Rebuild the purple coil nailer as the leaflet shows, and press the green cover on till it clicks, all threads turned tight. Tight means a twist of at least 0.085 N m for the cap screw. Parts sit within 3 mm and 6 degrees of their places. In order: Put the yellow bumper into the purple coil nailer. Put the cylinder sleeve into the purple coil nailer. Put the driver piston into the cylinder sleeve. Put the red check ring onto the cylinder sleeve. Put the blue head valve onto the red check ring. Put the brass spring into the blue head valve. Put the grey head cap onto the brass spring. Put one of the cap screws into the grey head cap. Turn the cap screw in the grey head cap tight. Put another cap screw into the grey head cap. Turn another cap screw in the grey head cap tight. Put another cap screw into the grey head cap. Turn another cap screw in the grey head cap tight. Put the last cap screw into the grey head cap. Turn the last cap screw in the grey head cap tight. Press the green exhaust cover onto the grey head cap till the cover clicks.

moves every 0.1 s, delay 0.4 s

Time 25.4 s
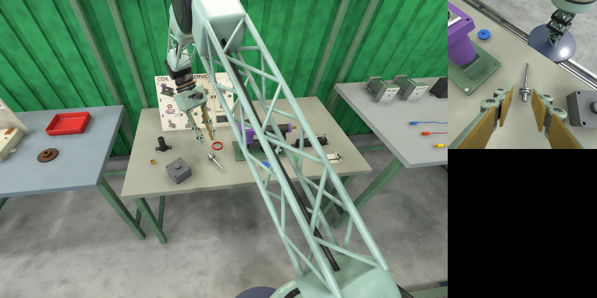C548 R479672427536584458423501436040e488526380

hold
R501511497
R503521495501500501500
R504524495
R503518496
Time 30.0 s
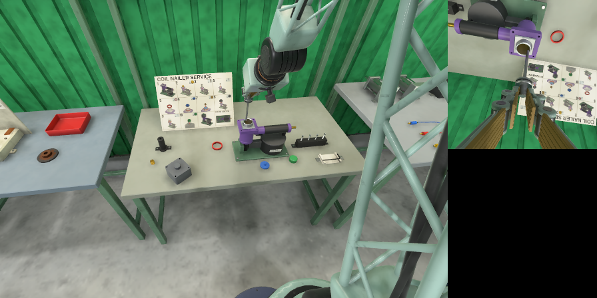C547 R527611431490570571401499486015e542448315

hold
hold
R500509501501500499500
R499518502501500498500
R499525503
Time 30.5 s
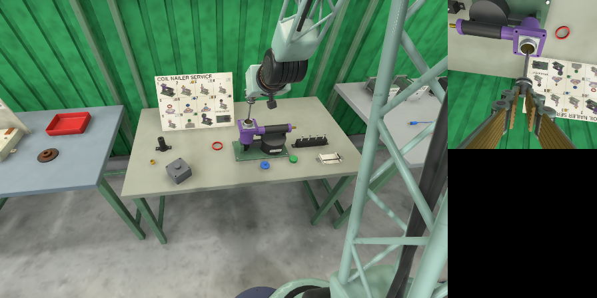C548 R529612432491569572401500488015e542449317

R500527500
R500527500
R499525500
R499520500
R500516500
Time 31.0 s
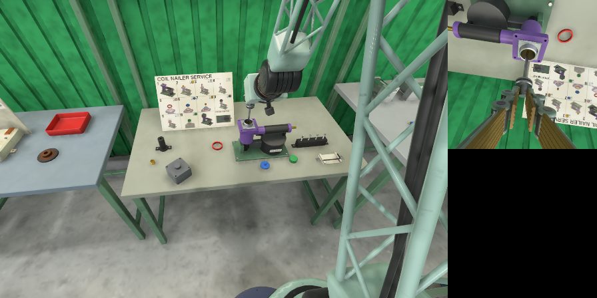C547 R528620433492568573401501488015e541453324

R500514499499500500500
R500513499
R500513500
R500511500
R500506500
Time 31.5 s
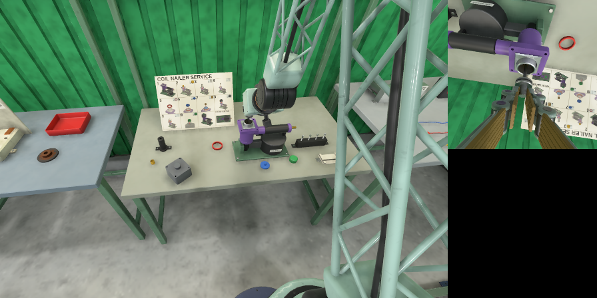C548 R528632433492568573401501488015e539461337

R500502500
hold
hold
R500500500
R500502499
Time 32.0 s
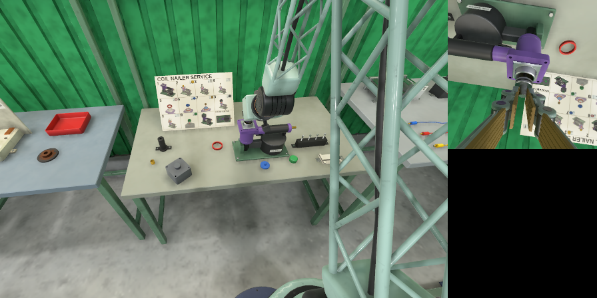C548 R528637432492569572401501488015e538465343

R500504499
R500505499
R500505500
R500505500
R500505500
R500505500
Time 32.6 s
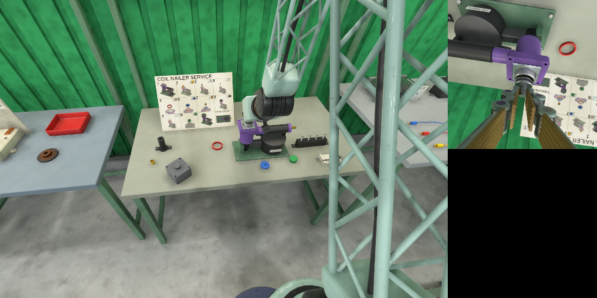C548 R528639432492569572401501488015e538465344

R500505500
hold
hold
hold
R500500500500500500515
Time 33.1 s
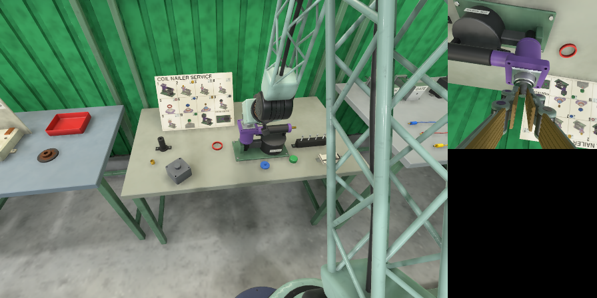C548 R528642432492569572401501488015e538468346

hold
hold
hold
hold
hold
hold
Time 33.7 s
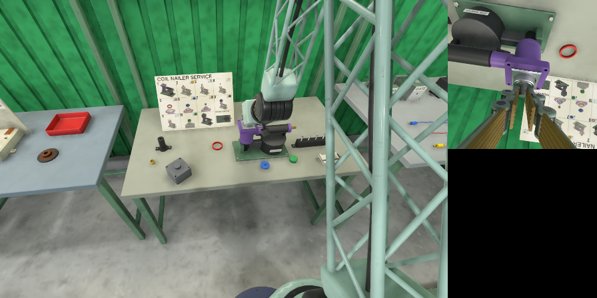C548 R528642432492569572401501488023e538468347

hold
R496491501499500500500
R489483502499499500500
R474483503498496500500
R461490506497494500500
